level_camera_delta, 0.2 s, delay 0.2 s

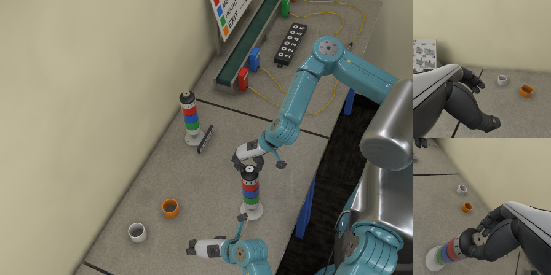R 8 1280 849, 0 100 1, -98 0 19, 31, tips 15 23 125, 21 69 125, 4 69 125. L -126 1298 613, -9 82 57, 99 0 16, 65, tips 15 -7 124, 21 -87 125, 4 -87 125. Base. Camera 1554, -8 79 61, 100 10 0

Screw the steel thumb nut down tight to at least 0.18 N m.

R499500499499414500499t500500499i500500500m500499500 L500500500500500500499t500501500i500500500m500500500 B500500500
